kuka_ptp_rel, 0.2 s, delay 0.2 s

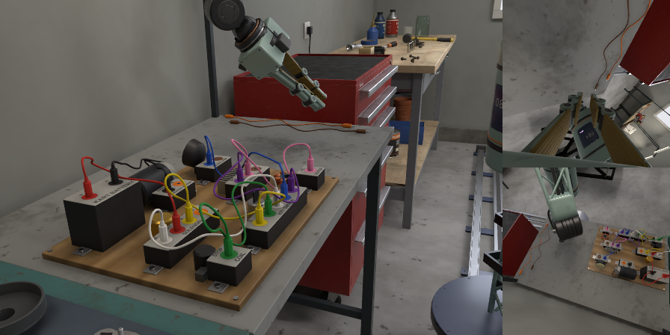R joints 8 56 97 -12 72 39, 605 -151 131, -70 -11 -70, -41 -75 52, 22. Torso joints 260. Base. Camera 1008 1030 397, -17 -92 -34, -98 20 -5

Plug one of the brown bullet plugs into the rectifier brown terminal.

PTP_REL {A1 5.66, A2 1.80, A3 -0.16, A4 3.89, A5 1.45, A6 -9.59}
